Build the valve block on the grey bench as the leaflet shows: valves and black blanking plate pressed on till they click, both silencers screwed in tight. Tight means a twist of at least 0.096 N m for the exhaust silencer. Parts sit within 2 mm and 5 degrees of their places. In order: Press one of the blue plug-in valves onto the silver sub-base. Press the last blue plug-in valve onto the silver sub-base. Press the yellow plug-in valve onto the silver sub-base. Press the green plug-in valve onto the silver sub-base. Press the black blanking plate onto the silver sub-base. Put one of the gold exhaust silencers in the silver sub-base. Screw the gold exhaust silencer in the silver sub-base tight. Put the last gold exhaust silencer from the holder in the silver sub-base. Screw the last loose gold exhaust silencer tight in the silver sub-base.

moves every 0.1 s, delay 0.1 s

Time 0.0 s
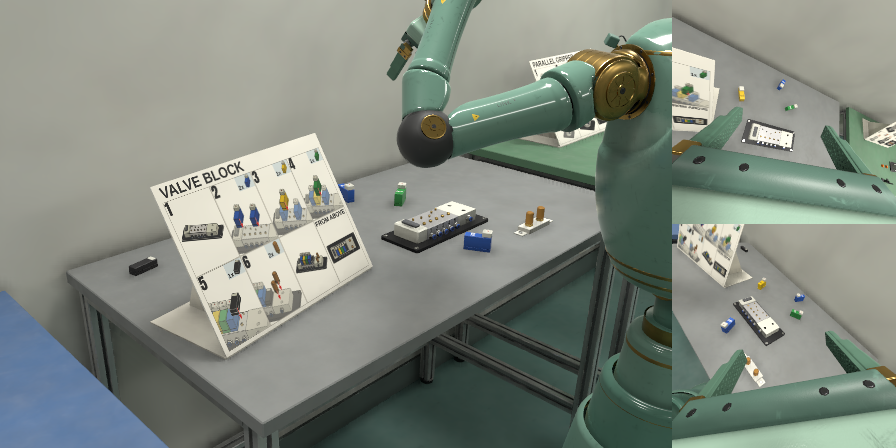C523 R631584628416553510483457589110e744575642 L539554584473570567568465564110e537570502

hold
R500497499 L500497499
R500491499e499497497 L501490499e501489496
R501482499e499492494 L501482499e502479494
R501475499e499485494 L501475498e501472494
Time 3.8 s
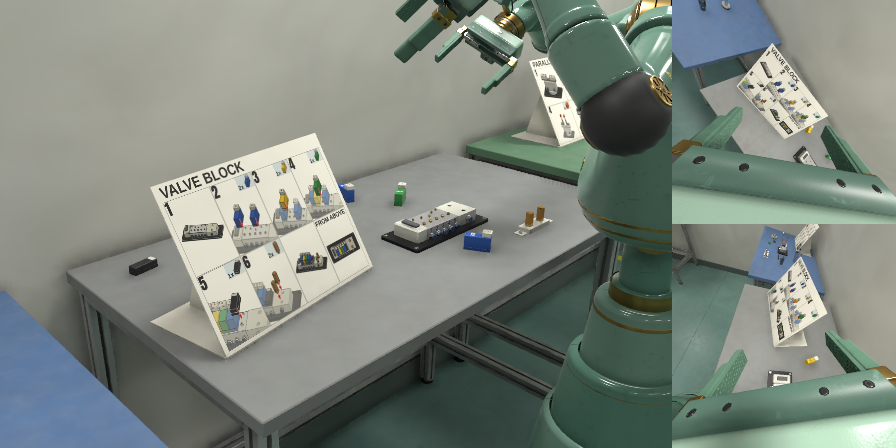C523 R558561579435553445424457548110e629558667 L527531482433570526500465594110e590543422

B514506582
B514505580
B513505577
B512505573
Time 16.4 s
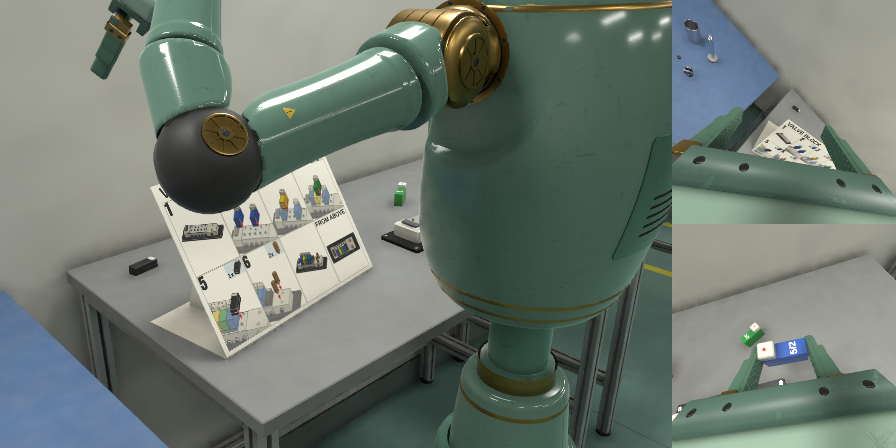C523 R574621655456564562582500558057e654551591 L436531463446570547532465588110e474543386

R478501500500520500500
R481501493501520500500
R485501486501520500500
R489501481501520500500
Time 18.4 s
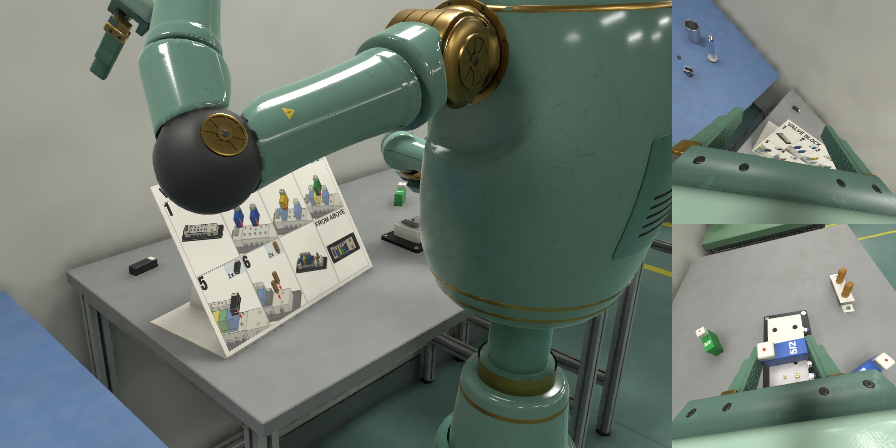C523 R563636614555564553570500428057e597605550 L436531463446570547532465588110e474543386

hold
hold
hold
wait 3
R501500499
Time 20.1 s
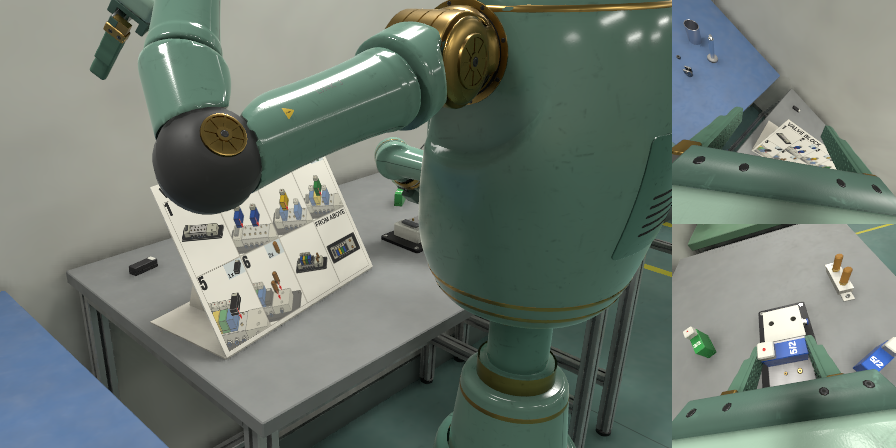C523 R562639615555565553569501428057e595604551 L436531463446570547532465588110e474543386

R500505500
R500505500
R500506500
R501506500
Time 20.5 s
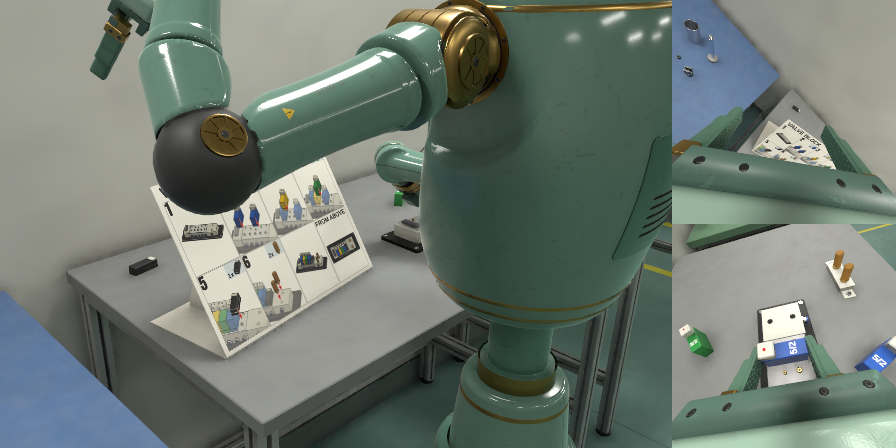C523 R562641615555564553569501428057e595604552 L436531463446570547532465588110e474543386

hold
R500504500
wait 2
R500505500
hold
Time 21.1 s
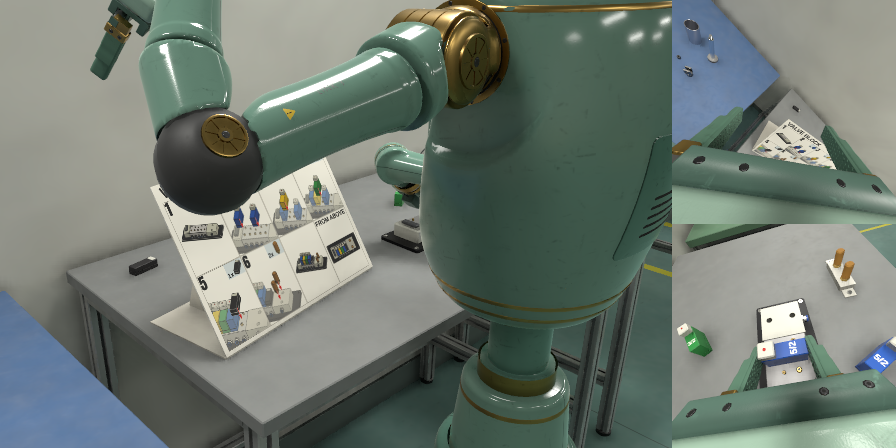C523 R562641615555564553569501428057e595604552 L437531463446570547532465588110e474543386

hold
R500502500
R500499500
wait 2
R500498500
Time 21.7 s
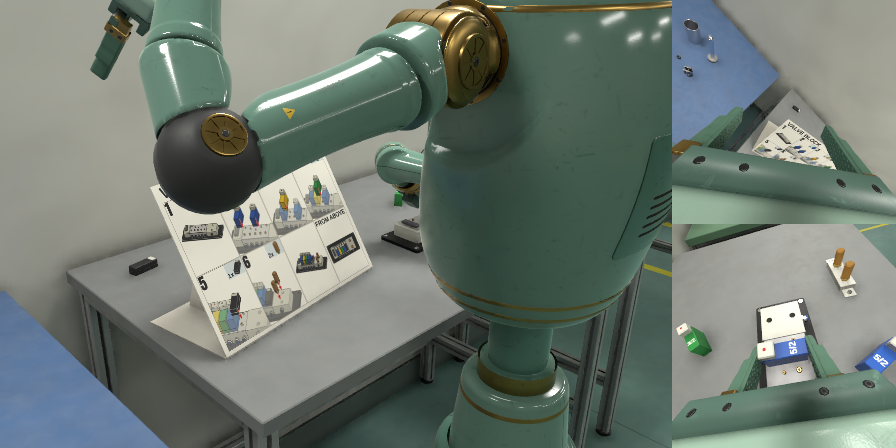C523 R562641615555565553569500428057e595604551 L436531463446570547532465588110e474543386

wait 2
R500500500
R500501500501500500521
hold
R500501500
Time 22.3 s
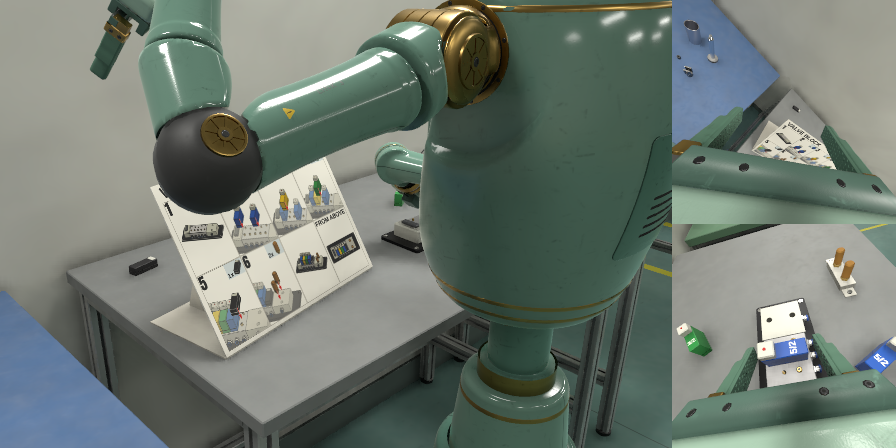C523 R562642615555565553569501428078e595604552 L436531463446570547532465588110e474543386

hold
hold
hold
R500478500
R501458498
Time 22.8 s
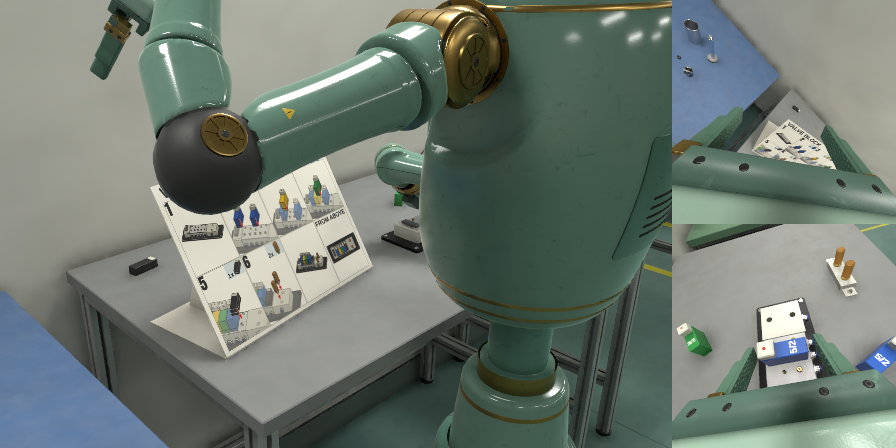C523 R562641615555564553569501428078e595604551 L436531463446570547532465588110e474543386

R508462487500496500500
R517480475500491499500
R523495468500487499500
R524504466500484499500
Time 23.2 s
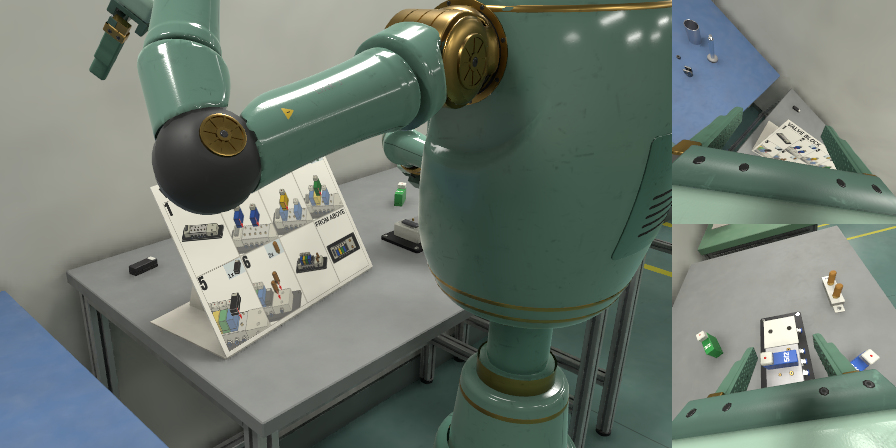C523 R566628609550565558575501434078e605607542 L436531463446570547532465588110e474543386

R524508466500484499500
R524509465500484499500e559495492
R522512466500484499500
R521516469500484499500
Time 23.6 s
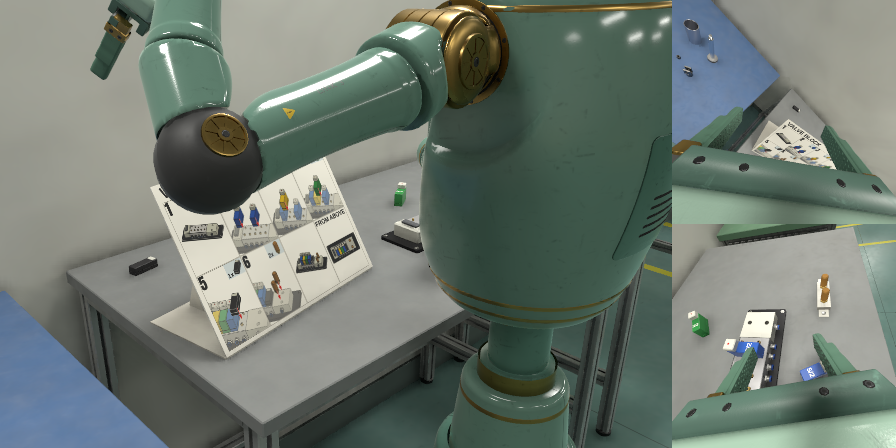C523 R575631594535564568589501454078e629605539 L436531463446570547532465588110e474543386

R515519479500488500500
R508520489499493500500
R503514495
hold
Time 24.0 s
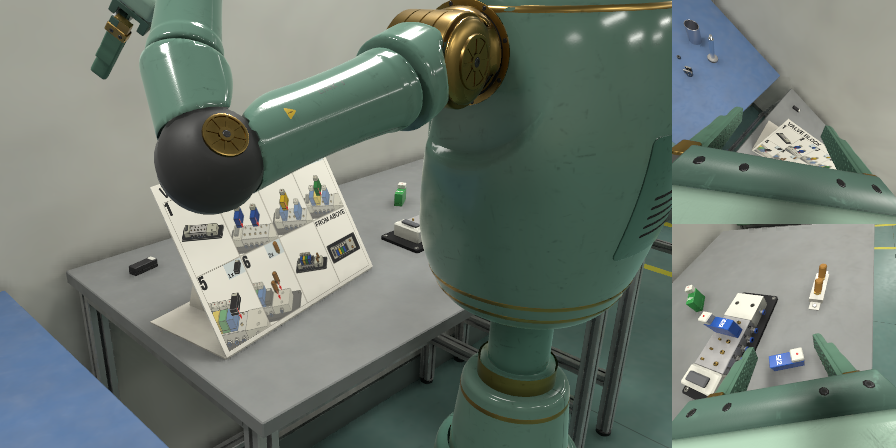C523 R581639586525564573595500468078e639602541 L437531463446570547532465588110e474543386

R500500499500500500500
hold
R500500501
R497503503
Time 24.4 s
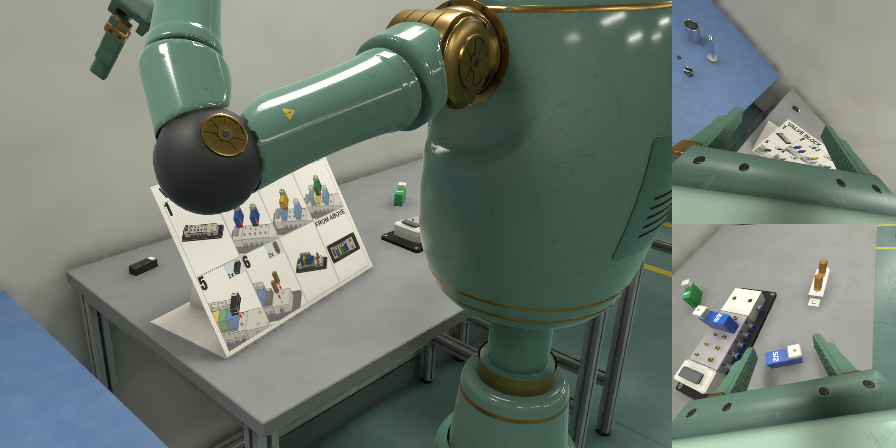C523 R581640586525564573595500468078e639602541 L436531463446570547532465588110e474543386

R495507505499500500500
R496514503
R499520501500500500494
R500520500
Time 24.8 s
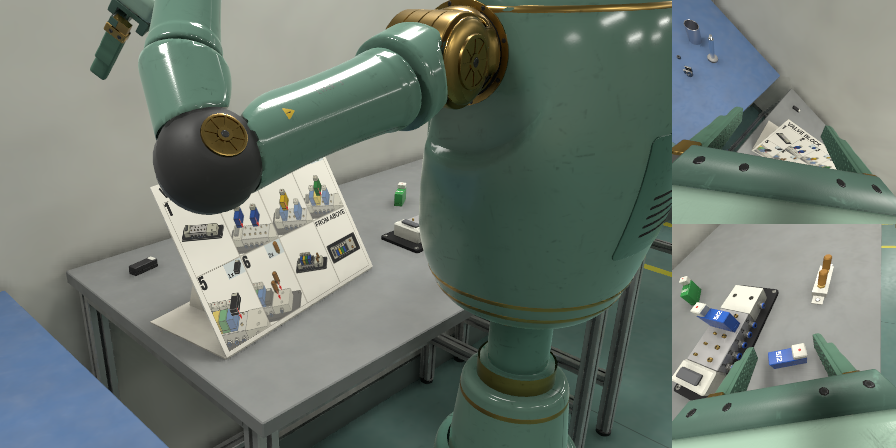C523 R579644587525564572595500467078e637602543 L436531463446570547532465588110e474543386

R500516500500500501495
R500510500
R500505500
hold
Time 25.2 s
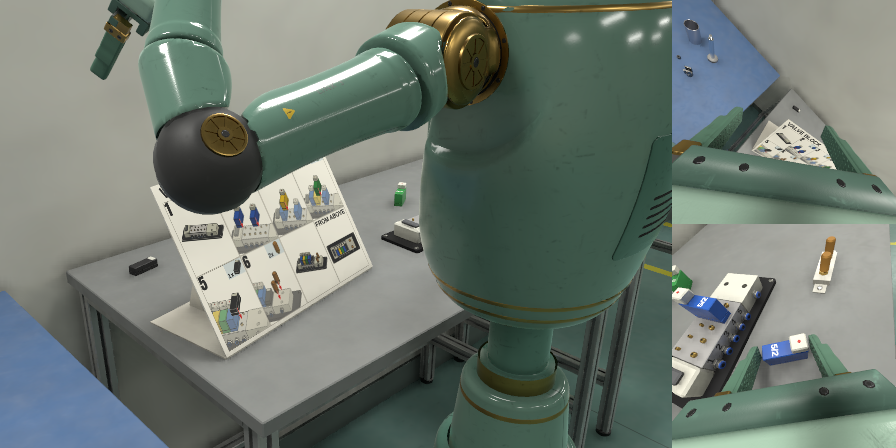C523 R579650588525564573595501467067e637602544 L436531463446570547532465588110e474543386

hold
hold
R501500500499500500460
R501500500500500500460
R500500500500500500460
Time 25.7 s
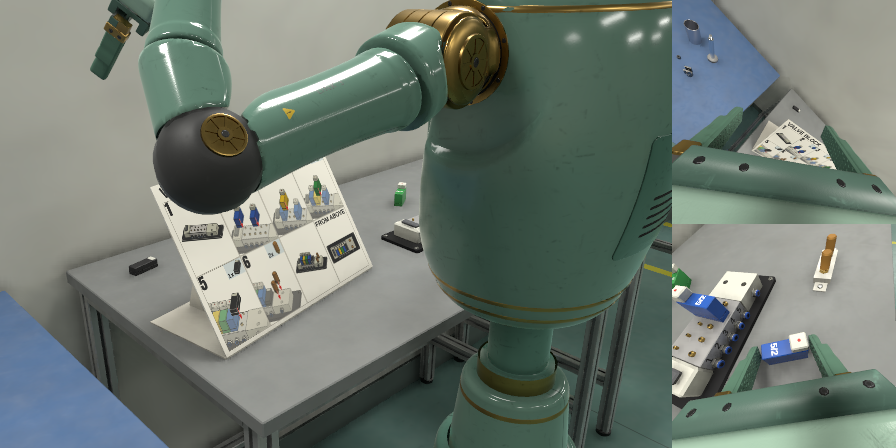C523 R579650588525565572595500467057e637602544 L436531463446570547532465588110e474543386

R500500500500500500490
R500500500500500500490
R500500500500500500490
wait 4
R500480500
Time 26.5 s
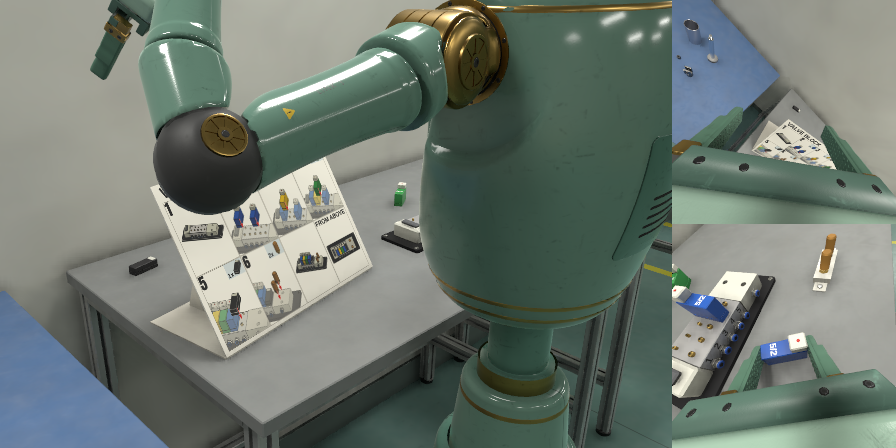C523 R579650588525565572595501467058e637602544 L436531463446570547532465588110e474543386

R500460500
R500451500
R500451500e496502490
R500451500
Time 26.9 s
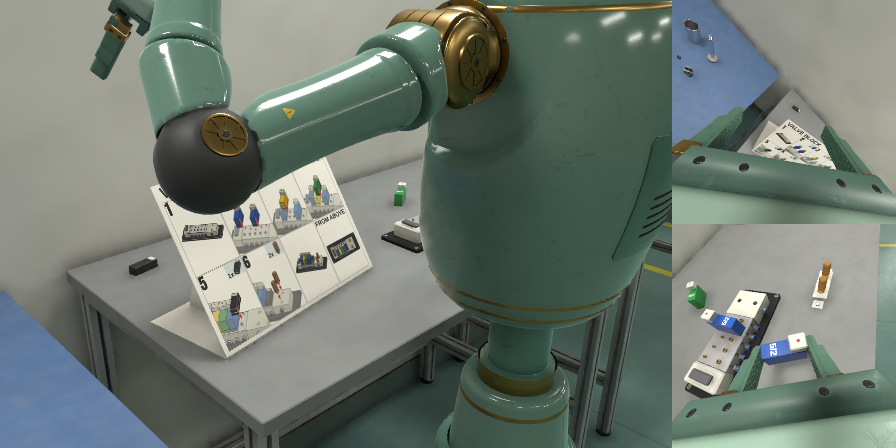C523 R579632587524565572595501468058e638602540 L436531463446570547532465588110e474543386

R500454500
R500471500
R500489501
R500498501
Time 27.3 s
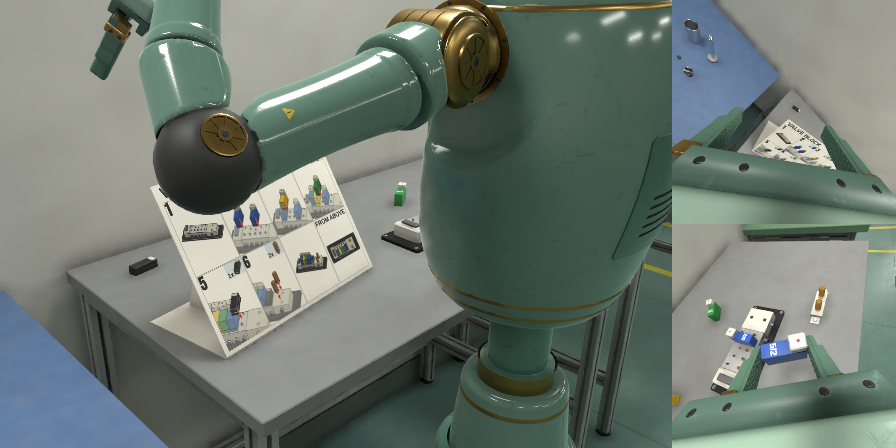C523 R579620587525565572595501467058e634604536 L436531463446570547532465588110e474543386

hold
hold
B499496506
B497490516
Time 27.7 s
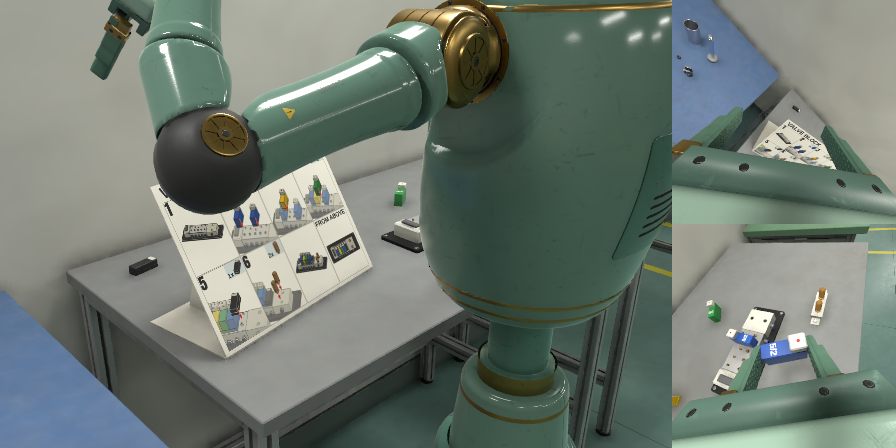C523 R579620588524564572595500468058e635604537 L437531462446570547531465588110e476543385

B494482528
B492474539
B490468548
B489463556
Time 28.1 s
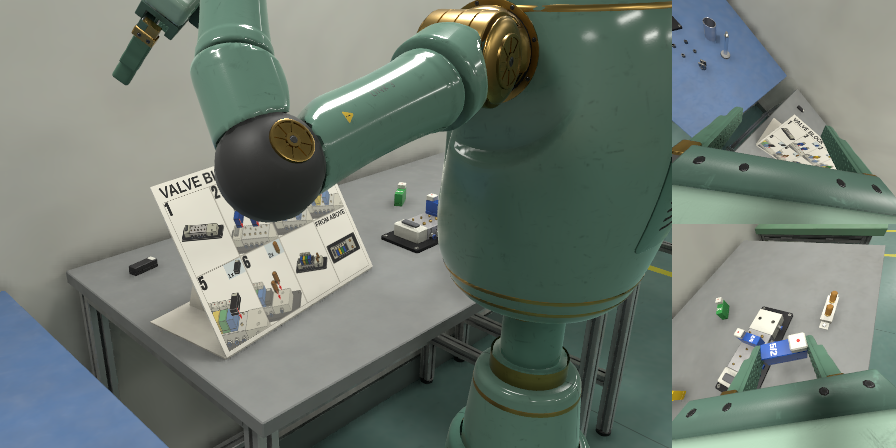C523 R576620594515565575598500480058e637604548 L451531452440570540520465592110e495543381

B488458563
B488456567
B488454569
B487454569
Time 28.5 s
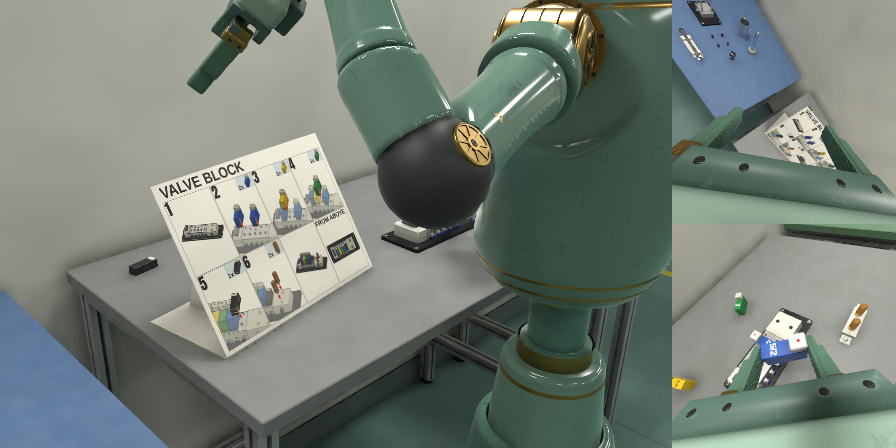C523 R570620602502565576600500497058e638604570 L472531440434570529504465594110e531543378

B487455567
B488458564
B490462557
B491468548
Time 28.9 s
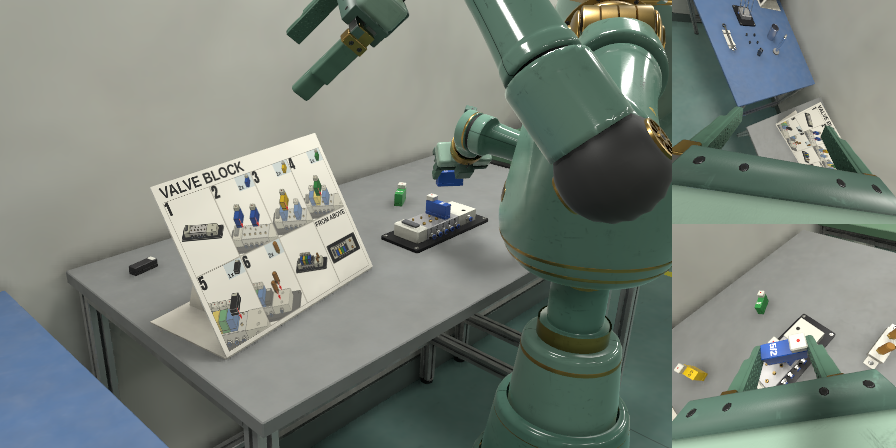C523 R563620610488565575599501516058e636604590 L496531432430569516486465593110e566543382

B492475538
B494482528
B497490516
hold
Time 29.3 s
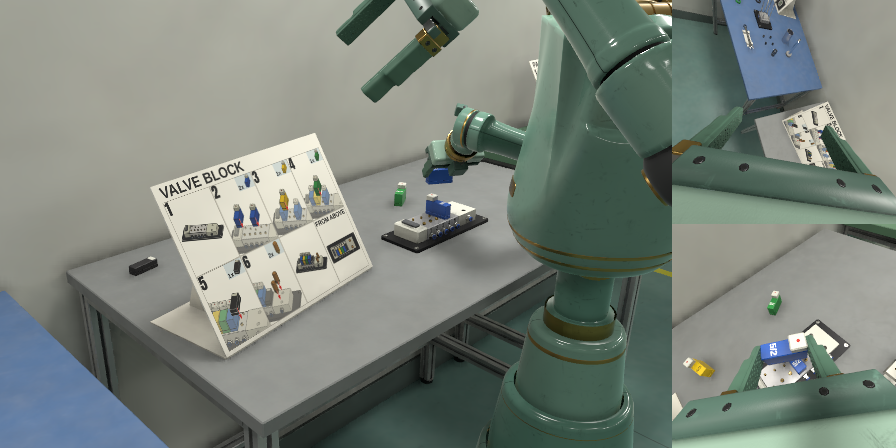C523 R559620613481565574597501524058e633604599 L508531430429569510478465591110e581543386

hold
hold
hold
hold
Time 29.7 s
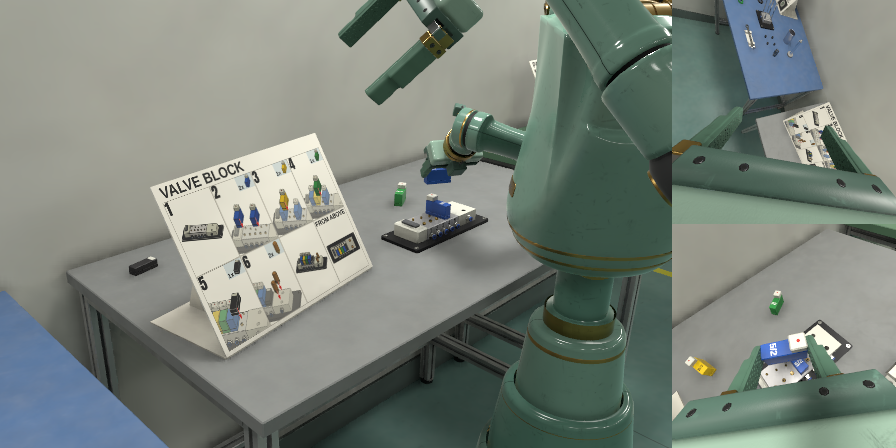C523 R559620612481565574597501524058e633604599 L508531430429570510478465591110e582543386

hold
hold
hold
hold
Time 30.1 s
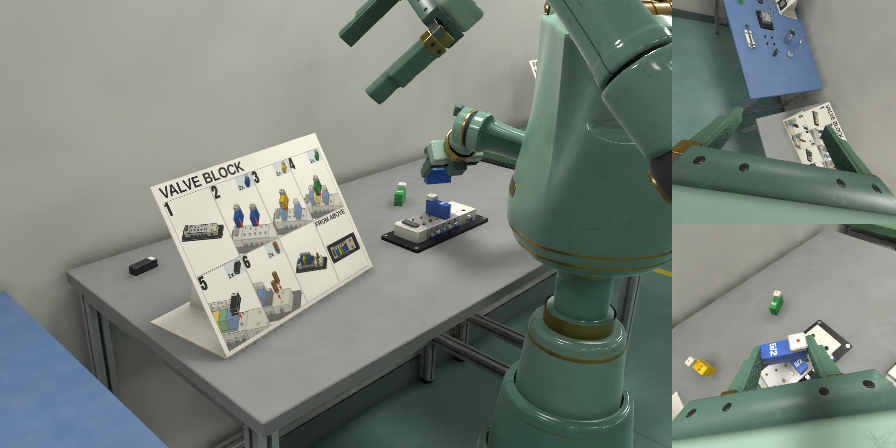C523 R559620612481565574597500524058e633604599 L507531430429570510478465591110e581543386

hold
R492501501500492500500
R484502502500484500500
R481501504500481500500
R482501504500481500500
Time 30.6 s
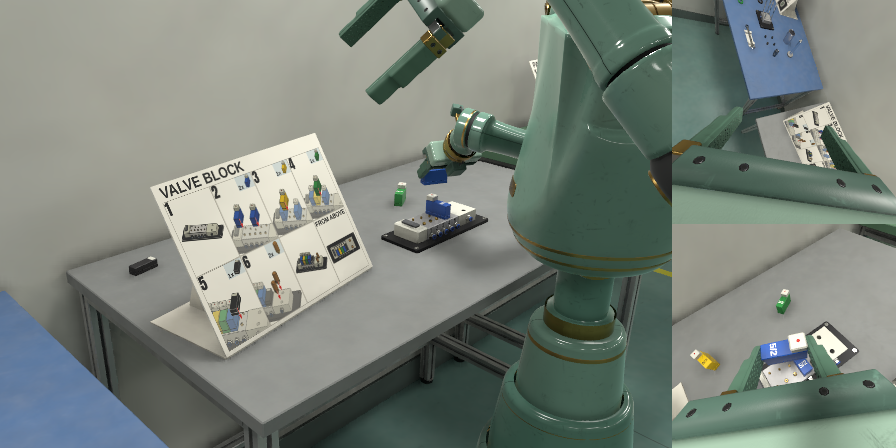C523 R554620613468564570591500541058e632600611 L507531430429570510478465591110e581543386

R482501503500480500500
R482500503499480500500
R481500503499481500500
R481500503500481500500
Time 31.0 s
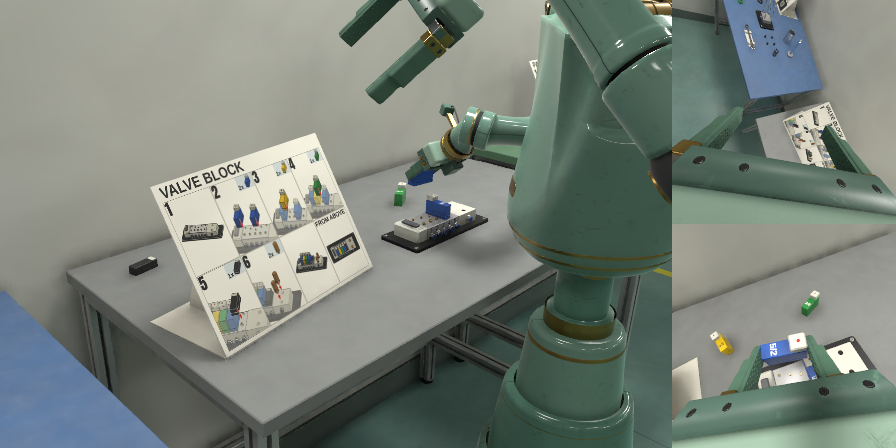C523 R546621614450564558576500565058e628590629 L507531430429570510478465591110e581543386

R482500503500480500500
R483500503500480500500
R483500503499480500500
R483500503499480500500
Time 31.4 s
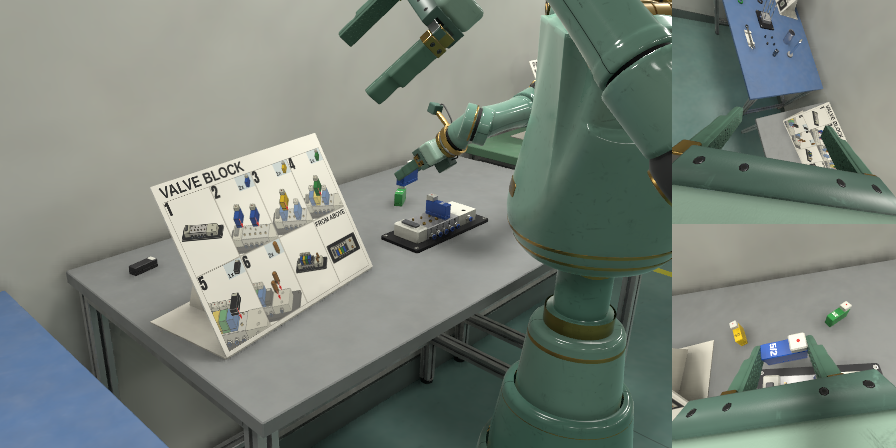C523 R539621615438564545558500581058e624577643 L507531430429570510478465591110e581543386

R482499502500480500500
R483500501500480500500
R489501498500480500500
R495502495500480500500
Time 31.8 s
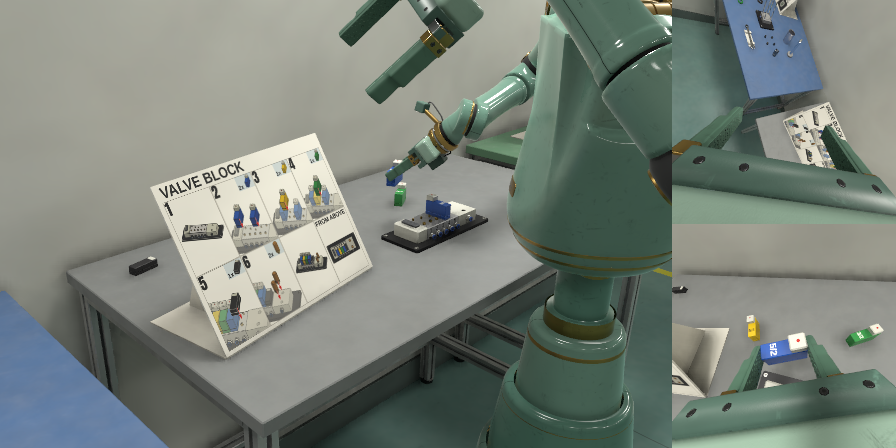C523 R532622615427564523529499596058e621564651 L507531430429570510478465591110e581543386

R503501492499480500500
R510500490499481500500
R514501488500480500500
R515501488500480501500
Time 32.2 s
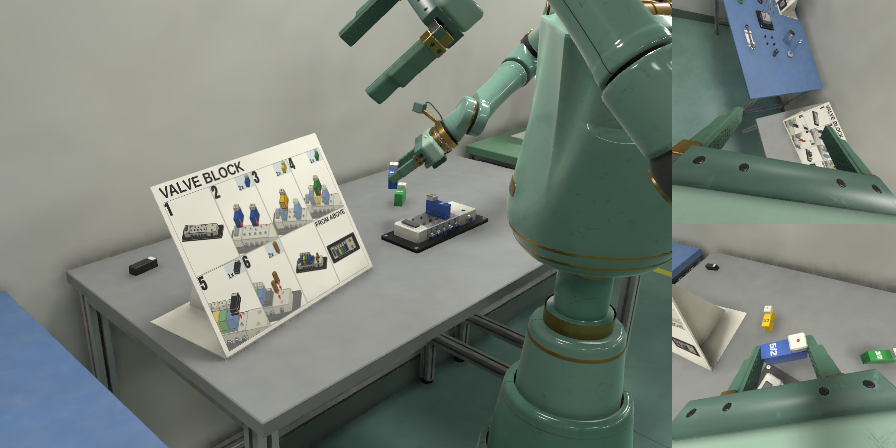C523 R535622612424564504505500600058e623553656 L507531430429570510478465591110e581543386

R515503489500480500500
R514504489500480500500
R514506490500480500500
R513508491500481500500
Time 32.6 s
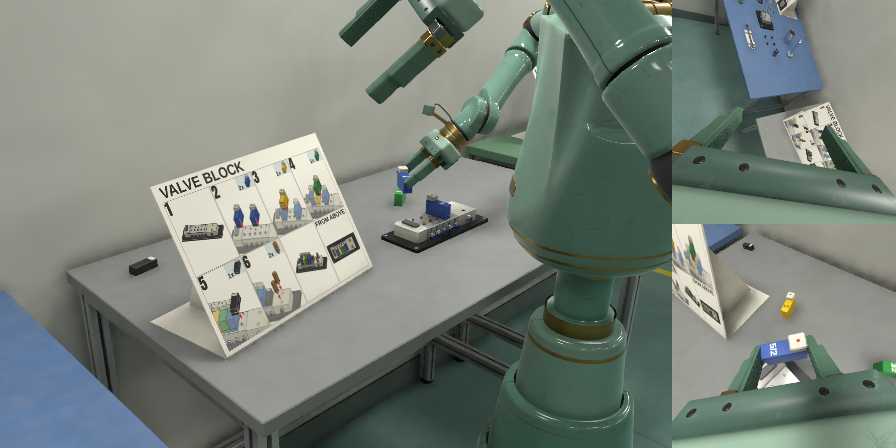C523 R541624607426564480473499596058e624545658 L507531430429570510478465591110e581543386

R512510491500481500500
R511512492500481500500
R509514493499480500500
R506515494499481500500
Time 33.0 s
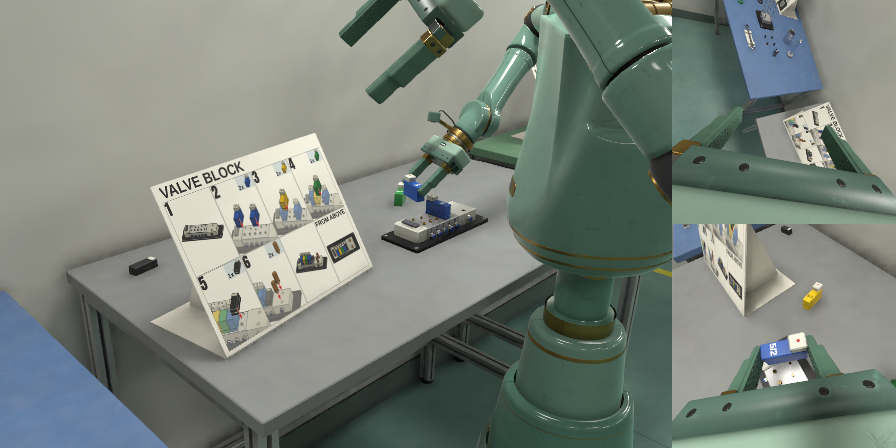C523 R545629604433564463450499587058e624545658 L507531430429570510478465591110e581543386

R505517496500483500500
R505517497500486500500
R504512499500491500500
hold
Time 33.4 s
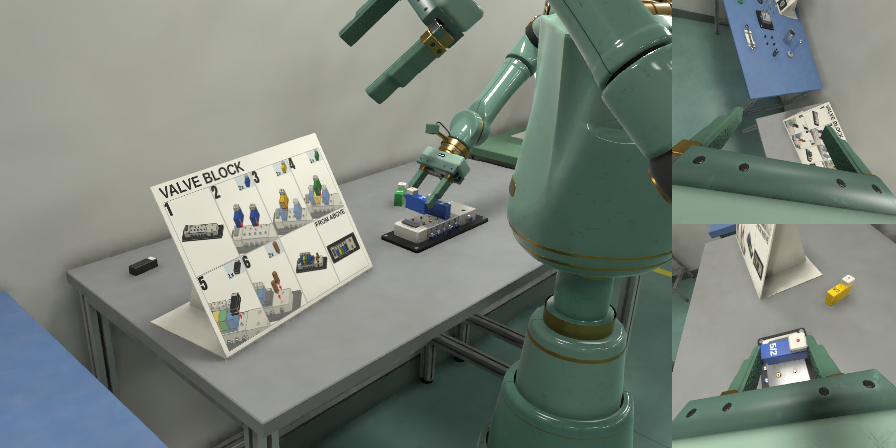C523 R548636602443564448432499573058e625551656 L507531430429570510478465591110e581543386

hold
hold
R501504497499501499500
R501508494
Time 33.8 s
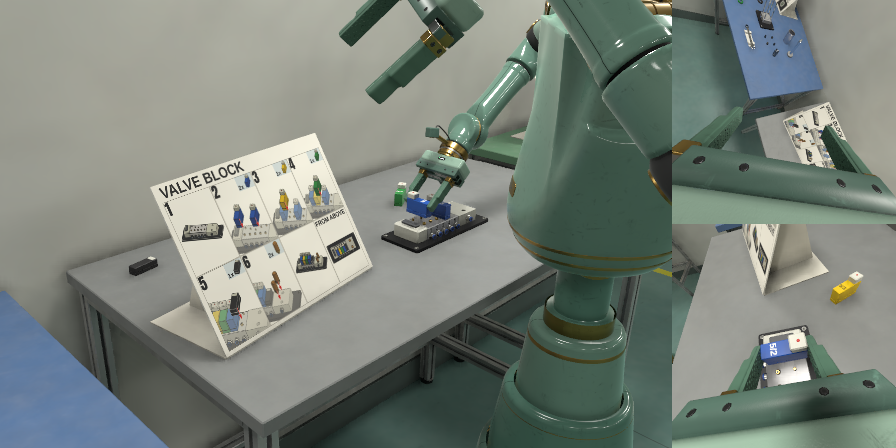C523 R548636602444564447431499572058e625552656 L507531430429570510478465591110e581543386

R501508495
R501505499
R500504500
R500505500
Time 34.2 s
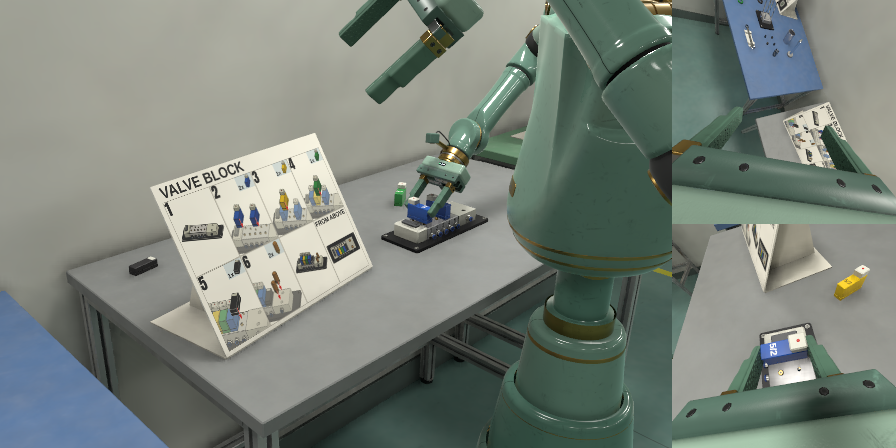C523 R548639601444564447431500573058e625555655 L507531430429570510478465591110e581543386

R500505500
R500506500
R500506500
R500506499
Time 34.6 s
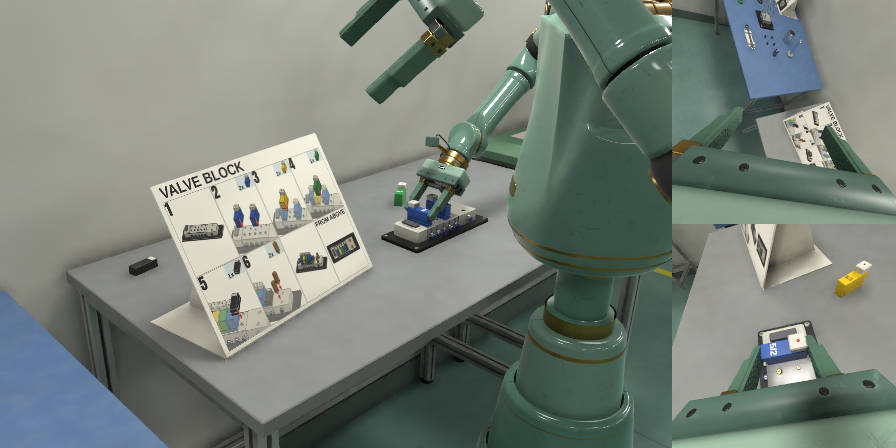C523 R548641601444564447431500573058e625556654 L507531430429570510478465591110e581543386

R500506499
hold
hold
hold
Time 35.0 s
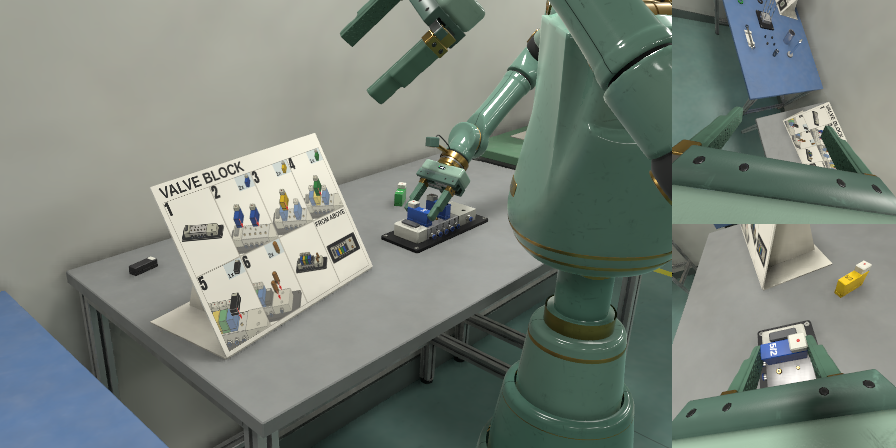C523 R548641601444564447431500573058e626556654 L508531430429570510478465591110e581543386

R500503499
R500499499
hold
hold
hold
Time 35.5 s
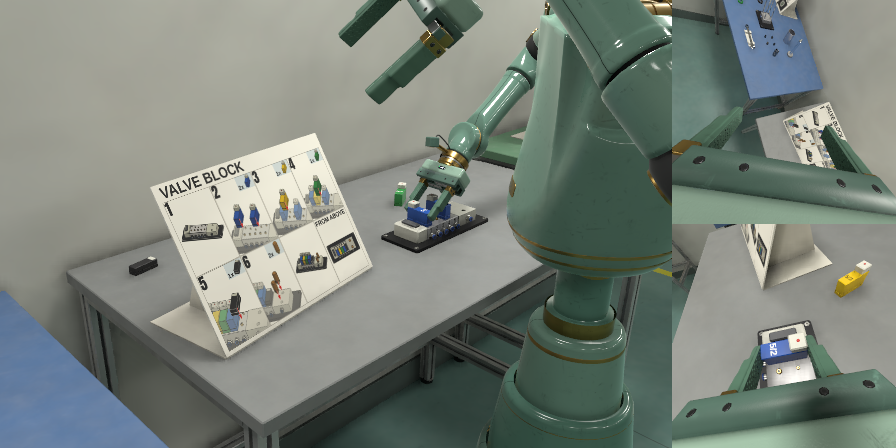C523 R548641601444564447431500573058e625556654 L507531430429570510478465591110e581543386

hold
R500500499
R500501499499500500521
hold
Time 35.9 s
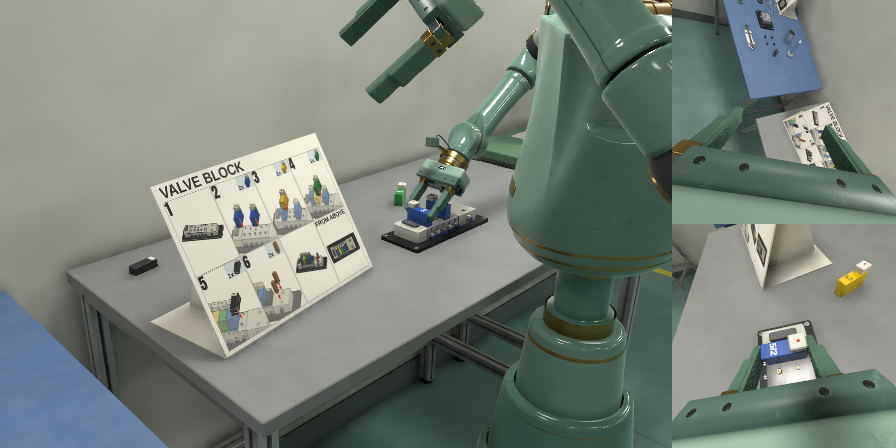C523 R548641601444564447431500572066e626556654 L507531430429570510478465591110e581543386

R499501499500500500500
R499500500
hold
hold
